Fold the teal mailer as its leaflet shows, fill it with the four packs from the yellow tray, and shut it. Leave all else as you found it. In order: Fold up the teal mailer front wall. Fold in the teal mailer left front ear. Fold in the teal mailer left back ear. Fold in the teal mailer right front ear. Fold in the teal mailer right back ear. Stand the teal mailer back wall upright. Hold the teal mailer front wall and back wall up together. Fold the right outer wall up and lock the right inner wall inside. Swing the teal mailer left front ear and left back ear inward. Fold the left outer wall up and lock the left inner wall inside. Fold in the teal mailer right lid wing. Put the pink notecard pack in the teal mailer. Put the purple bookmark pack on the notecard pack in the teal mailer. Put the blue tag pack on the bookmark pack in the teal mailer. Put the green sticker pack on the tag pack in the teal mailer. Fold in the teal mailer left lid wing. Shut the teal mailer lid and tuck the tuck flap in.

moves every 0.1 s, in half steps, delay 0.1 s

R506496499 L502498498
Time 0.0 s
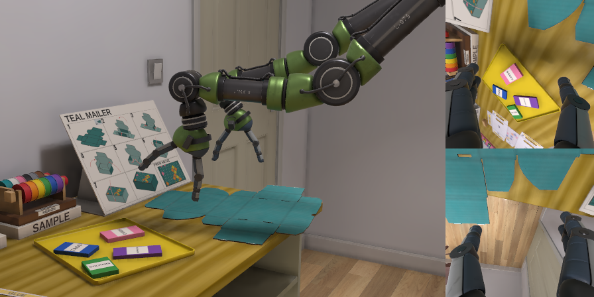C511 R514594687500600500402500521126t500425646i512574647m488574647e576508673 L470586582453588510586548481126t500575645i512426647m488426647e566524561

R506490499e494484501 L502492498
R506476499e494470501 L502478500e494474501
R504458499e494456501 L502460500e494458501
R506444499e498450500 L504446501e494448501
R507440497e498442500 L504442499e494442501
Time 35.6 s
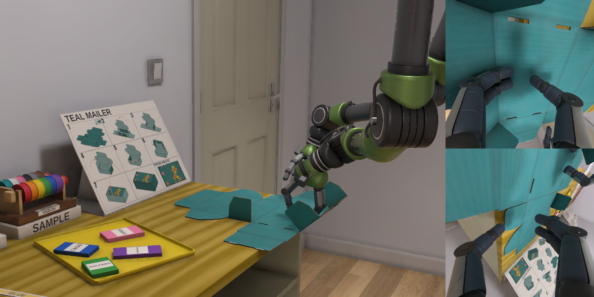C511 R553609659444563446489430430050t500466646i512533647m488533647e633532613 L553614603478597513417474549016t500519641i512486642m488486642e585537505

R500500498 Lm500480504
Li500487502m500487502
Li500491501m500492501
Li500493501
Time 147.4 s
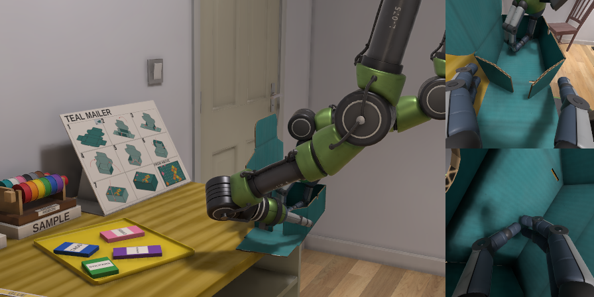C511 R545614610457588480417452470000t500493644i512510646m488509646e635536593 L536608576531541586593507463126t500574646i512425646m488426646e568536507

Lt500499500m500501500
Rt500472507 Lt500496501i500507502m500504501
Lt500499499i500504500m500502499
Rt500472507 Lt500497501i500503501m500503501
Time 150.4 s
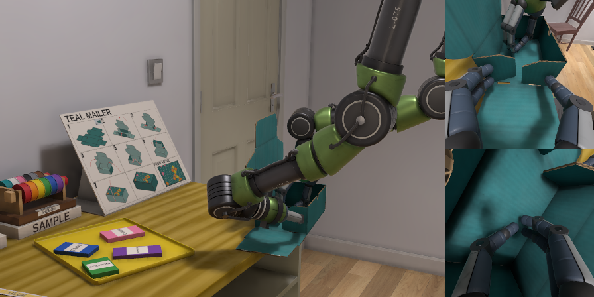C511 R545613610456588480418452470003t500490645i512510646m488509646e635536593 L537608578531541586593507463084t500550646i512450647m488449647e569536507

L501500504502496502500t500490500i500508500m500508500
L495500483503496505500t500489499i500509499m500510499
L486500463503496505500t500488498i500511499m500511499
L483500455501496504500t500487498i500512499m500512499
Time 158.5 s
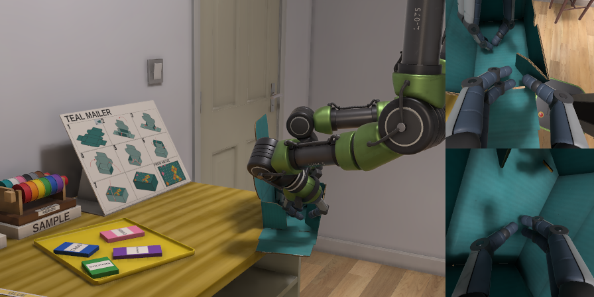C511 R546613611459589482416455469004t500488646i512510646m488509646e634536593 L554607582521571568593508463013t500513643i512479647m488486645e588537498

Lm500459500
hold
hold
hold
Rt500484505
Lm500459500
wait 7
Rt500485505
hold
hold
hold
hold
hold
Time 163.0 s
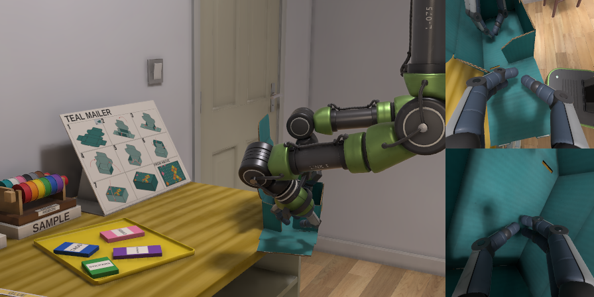C511 R546614611458589481416454470002t500491645i512510646m488509646e634536593 L547606564520566573582529451008t500508639i512490643m488476645e593537496

Rt500478506 L472474459522538548500t500517507i500487504
Rt500478506 L476476463521536544500
Rt500477506 L482482473515526533500m500500501
L488488484509516520500
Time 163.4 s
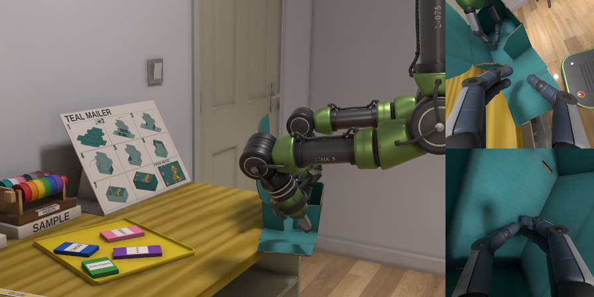C511 R545614611458589481416454470002t500491645i512510646m488509646e634536593 L543602557520561577561554441026t500522645i512480646m488478646e598537495

hold
Rt500477506
Rt500476506
hold
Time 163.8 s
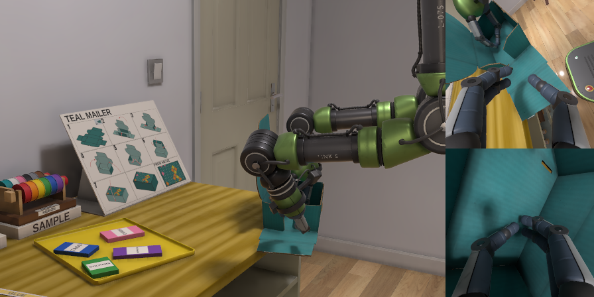C511 R545613611458589481416454470003t500490645i512510646m488509646e634536593 L542601556520561577554559440027t500523646i512479646m488478646e600536495

hold
Rt500476506
L498502502
Rt500475506
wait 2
L492508513499508516500
Rt500475506 L484516524501516533500t500497500i500503500m500504500
L478524535500526551500t500495498m500503499
L475528542500534561500t500498500m500503500
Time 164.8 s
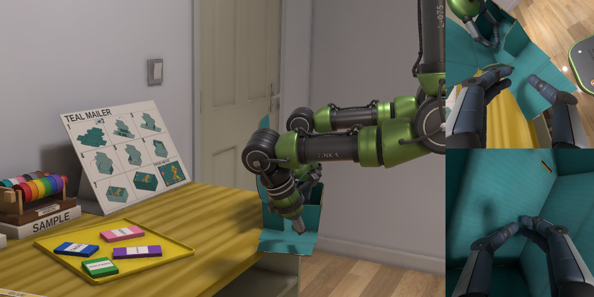C511 R545613611458589481416454470003t500490645i512510646m488509646e634536593 L541603558517562576545564438024t500521645i512480646m488480646e600536494

Rt500474506 L474528548501538567500t500495499i500503499m500503499
L473528552501538569500t500500501i500501501m500501501
L479524553500532561500t500496499i500504499m500503499
L485520554500526551500t500502501i500500501m500500501
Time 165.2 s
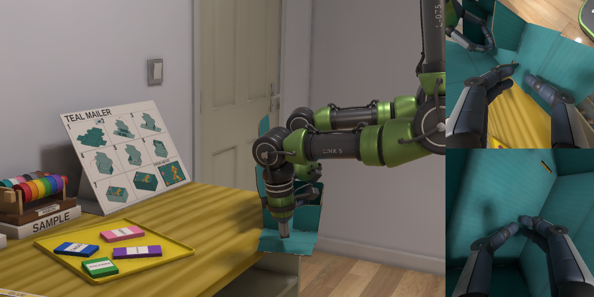C511 R545613611458589481416454470003t500489645i512510646m488509646e634536593 L536607565509567574506573432018t500518645i512482646m488482646e600536491

L495512554501516533500i500499500
L501506555
L507502556t500501500
Rt500474506 L509502554
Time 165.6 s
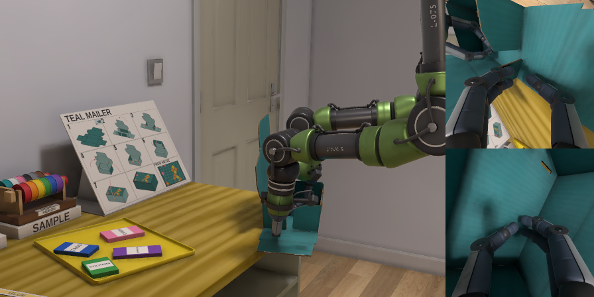C511 R545613611458589481416454470003t500489645i512510646m488509646e634536593 L535609574503568573487573433020t500519646i512483646m488482647e598536489

L508502540
L503500519
L499500484
L497498455
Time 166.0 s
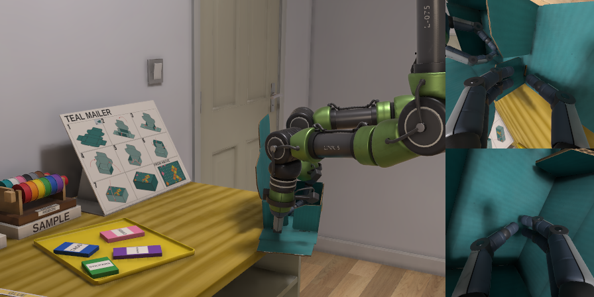C511 R545613611458589481416454470003t500489645i512510646m488509646e634536593 L537609579503568573487573433020t500519645i512482646m488483647e595537490

Rt500473506 L518494438497492493500m500499500
L545488437494484485500
L576488444492476476500
L599492456490470472500
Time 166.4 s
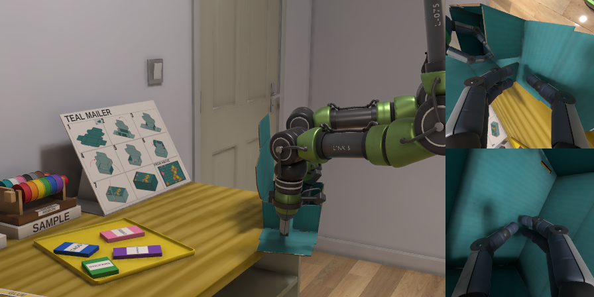C511 R545613611458589481416454470004t500489645i512510646m488509646e634536593 L540608570502569572493572431020t500519645i512482646m488482647e600535487

L609506465491468470500
L605520477490470472500
L575536486493478479500
L539542496
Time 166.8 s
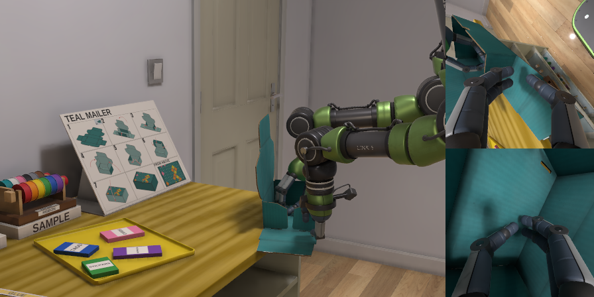C511 R545613611458589481417454469004t500489645i512510646m488509646e634536593 L557609565501573569516568428020t500519645i512482646m488482647e606532476

L506536503
L487524506
L475512504500504500500
L471506501500508500500
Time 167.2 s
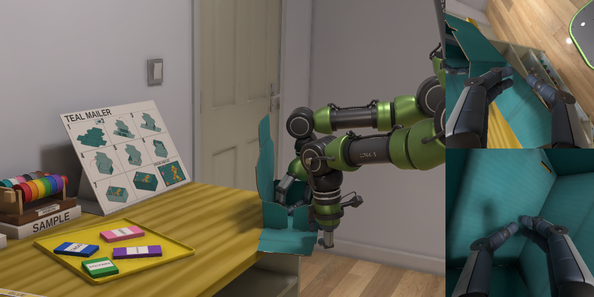C511 R545613611458589481417454469004t500489645i512510646m488509646e634536593 L559614565501573568521566428020t500519645i512482646m488482647e605532475

L466502498500514500500
L460500497500518500500
L456500497500522500500
L452500498500524500500
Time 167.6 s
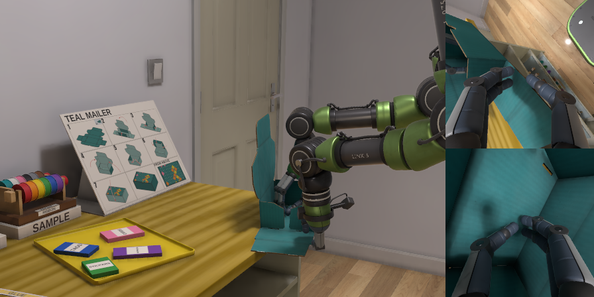C511 R544613611457589481417454469003t500489645i512510646m488509646e634536594 L555614564507573568516566427021t500520645i512482646m488482647e604533480

L451500500500524502500t500499500
L453500500500524502500
Rt500472506 L457500501500522502500
L461500502500518502500
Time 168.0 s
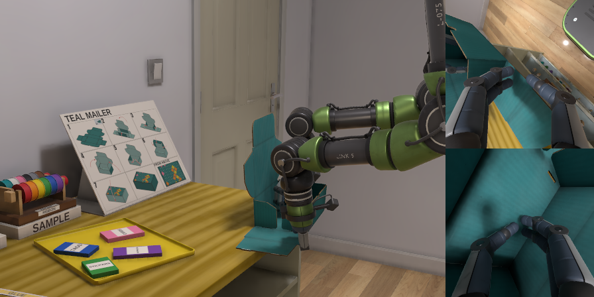C511 R544613611457589481417454469003t500490645i512510646m488509646e634536594 L548614563516573567506567426021t500520646i512482646m488482647e602535486

L473500502500514502500
hold
hold
Lt500499500
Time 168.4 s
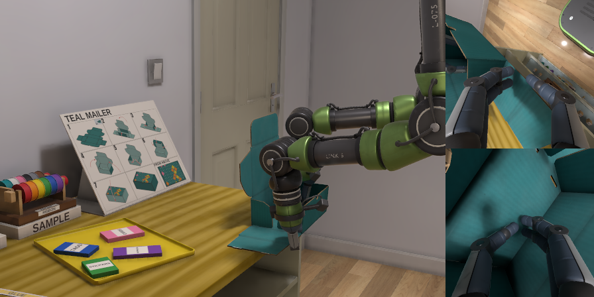C511 R544613611457589481417454469003t500489645i512510646m488509646e634536593 L545614563520573565501567425020t500519646i512482646m488482647e598536490

L493500503500500500500
Rt500471506
hold
L498500500502502502500
L506500491505504507500
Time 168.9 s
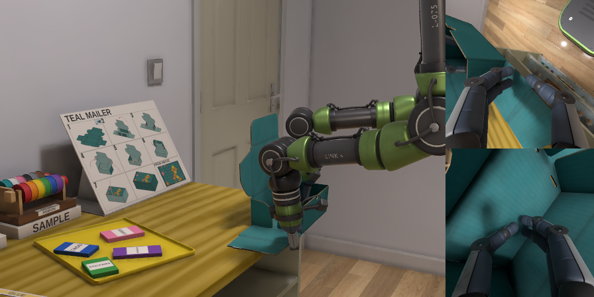C511 R544613611457588481417453469003t500489645i512510646m488509646e634536594 L545615563521573565501566425020t500519646i512482646m488482647e598536490

L503502468514514512500
L494508440523526522500
L481514418532538528500
L469518408535546534500
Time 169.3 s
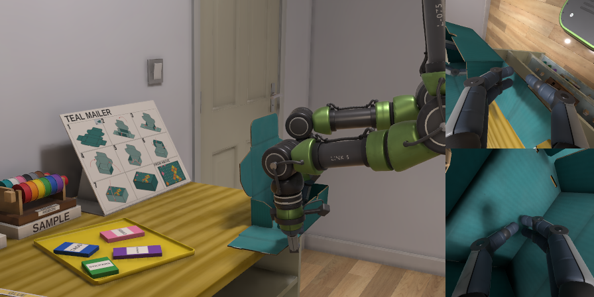C511 R544613611458589481417454469003t500489645i512510646m488509646e634536594 L545615559521570568493571430020t500519646i512482646m488482647e603535489

L454518423529542531500t500501500
Rt500470506 L442514456518530523500
L439502488510518514500
L444488509
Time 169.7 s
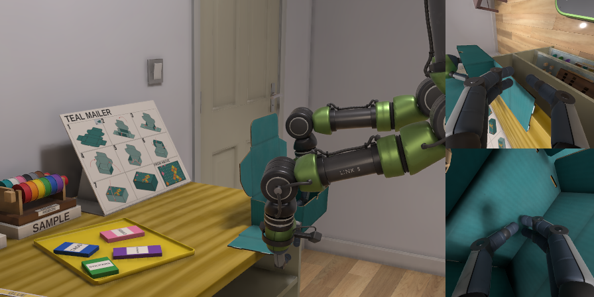C511 R544613611457588481417454469003t500489645i512510646m488509646e634536594 L539617547526561574467578447020t500519646i512482646m488482647e606535494

L454476519t500498499m500502499
L464470520t500494498i500504499m500505498
L470470523498500502500t500495500i500504500m500505500
L470474523
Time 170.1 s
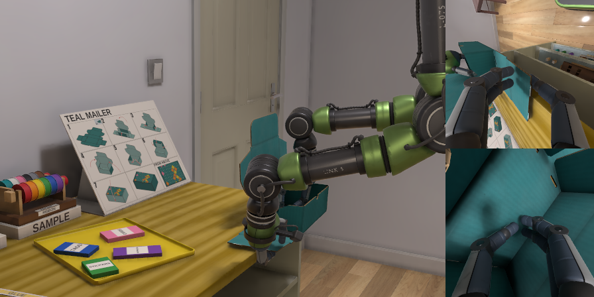C511 R544613611458589481417454469003t500489645i512510646m488509646e634536594 L531614548528561575463578450017t500517645i512483646m488484646e600536496

L474480524498500502500t500503501i500504501m500503501
L478484521i500504500m500505500
L485484516i500505500m500505500
Rt500469506 L492486509i500505500m500505500
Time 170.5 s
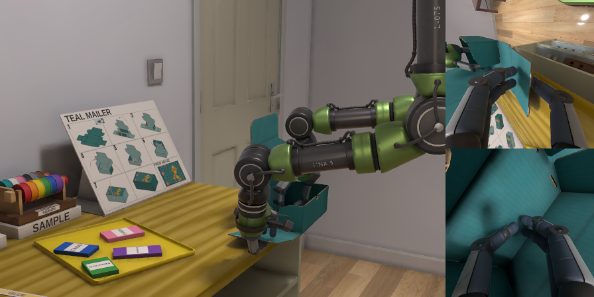C511 R544613611458589481417454469003t500489645i512510646m488509646e634536593 L526611552527562574462577449013t500518646i512488647m488488647e597537497

L499484508498498502500i500505500m500505500
L505476509i500505500m500505500
L512462516496498501500t500497499i500501499m500501499
L518448523493500503500t500493498i500503498m500503498
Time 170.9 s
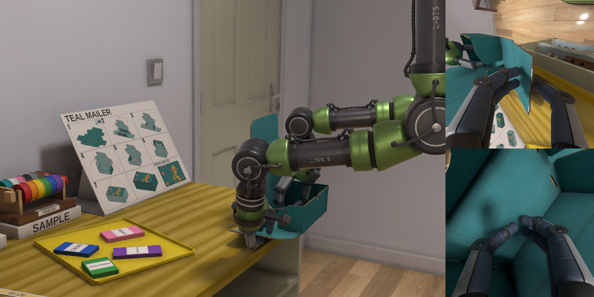C511 R544613611458589481417454469003t500489645i512510646m488509646e634536593 L525608553526563574462577448008t500519646i512493647m488494647e597537496

L523436534487498506500t500488496i500505497m500505497
L527432543480498509500t500488495i500507497m500507497
L530434550476496512500
L533438558471496513500t500491497i500507497m500506498
